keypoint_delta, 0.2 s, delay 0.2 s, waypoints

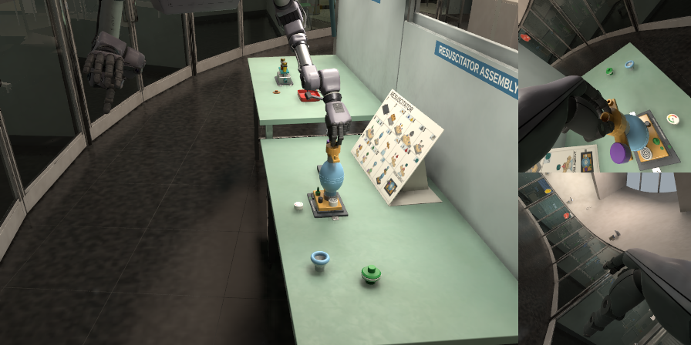R -337 306 988, 0 65 -76, 40 -69 -60, 96, tips 15 -12 123, 26 105 124, 5 106 125, -16 106 122, -40 102 103. L 249 652 1517, 1 100 0, -23 0 97, 13, tips 16 -32 124, 22 -61 125, 5 -60 125, -12 -42 56, -28 -39 51. Base. Camera 916, -1 45 89, 100 2 0

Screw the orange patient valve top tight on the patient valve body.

R500500500500500500500501499 L501500501508500488489500512t501480493i499511497m500509496r500500500l500500500 B500500500
